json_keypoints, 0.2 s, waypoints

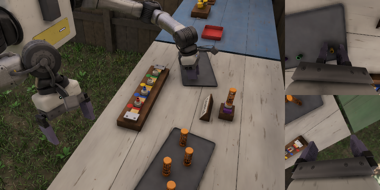R 419 -372 204, 29 -11 -95, -35 -94 0, 94. L 618 207 33, 31 -2 -95, -4 -100 0, 28. Camera 728 -689 628, -28 72 -63, 93 36 0
{"right": {"points": [384.4, -359.6, 318.0, 438.6, -319.0, 203.7, 399.3, -426.0, 203.9]}, "left": {"points": [581.1, 209.2, 147.0, 617.4, 183.3, 33.1, 619.4, 231.4, 32.9]}}

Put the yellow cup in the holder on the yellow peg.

{"right": {"points": [384.5, -359.5, 318.0, 438.8, -318.9, 203.7, 399.4, -425.9, 203.9]}, "left": {"points": [581.2, 209.4, 143.1, 617.7, 187.5, 29.1, 619.4, 227.6, 29.0]}}
